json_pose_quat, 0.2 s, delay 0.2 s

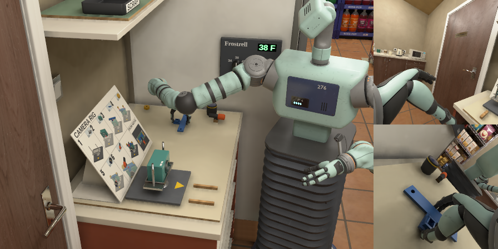R 50 -596 23, 0 0 -100, -33 94 0, 54, tips 13 7 105, 18 74 106, 4 74 105. L 434 87 183, 26 -86 -45, -95 -16 -25, 81, tips 13 10 103, 18 -89 104, 3 -89 105. Base. Camera 1554 294 952, -76 -43 -48, -49 87 -1
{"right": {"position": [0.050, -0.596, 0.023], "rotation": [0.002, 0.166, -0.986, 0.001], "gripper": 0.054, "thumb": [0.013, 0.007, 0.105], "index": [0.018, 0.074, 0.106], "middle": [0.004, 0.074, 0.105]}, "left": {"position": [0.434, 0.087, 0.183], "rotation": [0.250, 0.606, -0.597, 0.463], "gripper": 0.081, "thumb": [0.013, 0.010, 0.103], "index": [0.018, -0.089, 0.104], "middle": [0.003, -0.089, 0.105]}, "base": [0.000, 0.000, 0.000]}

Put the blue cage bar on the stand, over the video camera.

{"right": {"position": [0.049, -0.595, 0.056], "rotation": [0.002, 0.166, -0.986, 0.002], "gripper": 0.039, "thumb": [0.015, 0.037, 0.098], "index": [0.017, 0.051, 0.103], "middle": [0.004, 0.062, 0.104]}, "left": {"rotation": [0.249, 0.605, -0.597, 0.463]}}
